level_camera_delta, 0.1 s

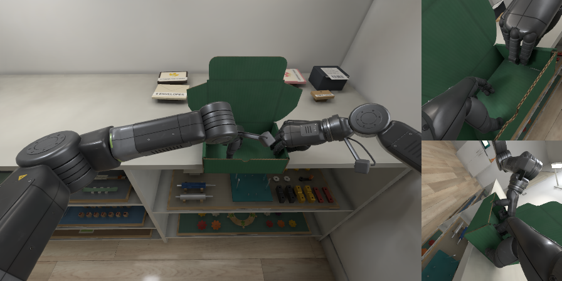R 204 419 376, -24 91 35, -97 -25 -1, 3, tips 14 34 123, 22 52 125, 7 53 125, -10 44 56, -22 42 51. L 68 436 380, 1 100 -1, -37 0 -93, 60, tips 16 -11 124, 24 -84 125, 6 -87 125, -10 -40 65, -21 -39 59. Base. Head 0 36. Camera 1274, 0 71 71, 100 0 0

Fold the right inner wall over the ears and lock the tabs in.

R503506502485497504497t505535482i497482491m497483490r500499500l500500500 L498508498498500501501t500502501i500500500m500502500r500500499l500500500 B500500500 E501500
